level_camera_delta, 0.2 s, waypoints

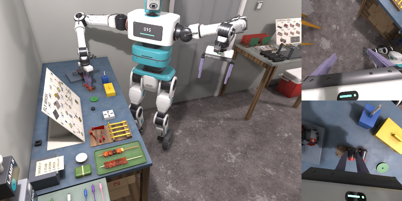R -431 841 1280, 0 100 -1, 70 -1 -71, 32. L 360 546 939, 0 100 0, -93 0 37, 128. Base. Camera 871, 3 60 80, 100 -5 0

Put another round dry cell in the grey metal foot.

R500500500500500500468 B500500500
